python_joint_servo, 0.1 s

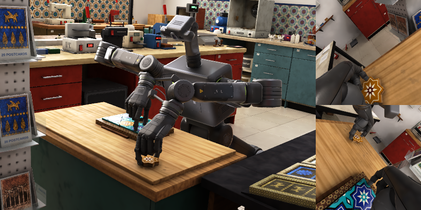R joints 129 6 -92 95 75 -74 71, 534 122 53, 0 0 -100, 92 39 0, 41, tips 15 8 124, 15 83 126, 7 45 64, -10 42 57, -22 41 52. L joints 133 52 -110 86 83 -59 38, 681 320 30, 0 0 -100, -100 -2 0, 34, tips 15 -13 124, 15 -81 126, 6 -43 74, -10 -40 66, -22 -39 59. Torso joints 89. Base. Camera 1459 1096 489, -69 -67 -26, -71 70 7
right.servo_j([2.252, 0.099, -1.608, 1.654, 1.300, -1.298, 1.242])
right.gripper.move(0.041)
right.move_thumb(0.015, 0.008, 0.124)
right.move_index(0.015, 0.083, 0.126)
right.move_middle(0.007, 0.045, 0.064)
right.move_ring(-0.010, 0.042, 0.057)
right.move_little(-0.022, 0.041, 0.052)
left.servo_j([2.319, 0.912, -1.922, 1.494, 1.442, -1.031, 0.661])
left.gripper.move(0.034)
left.move_thumb(0.015, -0.013, 0.124)
left.move_index(0.015, -0.081, 0.126)
left.move_middle(0.006, -0.043, 0.074)
left.move_ring(-0.010, -0.040, 0.066)
left.move_little(-0.022, -0.039, 0.059)
torso.move(0.089)
base.move(0.000, 0.000, 0.000)

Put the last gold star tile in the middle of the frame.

right.servo_j([2.257, 0.100, -1.602, 1.650, 1.308, -1.303, 1.235])
right.gripper.move(0.044)
right.move_thumb(0.015, 0.006, 0.124)
right.move_index(0.015, 0.086, 0.126)
right.move_middle(0.007, 0.044, 0.070)
right.move_ring(-0.010, 0.040, 0.062)
right.move_little(-0.022, 0.039, 0.055)
left.servo_j([2.323, 0.912, -1.920, 1.494, 1.444, -1.036, 0.659])
left.gripper.move(0.018)
left.move_thumb(0.015, -0.021, 0.123)
left.move_index(0.016, -0.072, 0.125)
left.move_middle(0.006, -0.043, 0.072)
left.move_ring(-0.010, -0.040, 0.064)
left.move_little(-0.021, -0.039, 0.058)
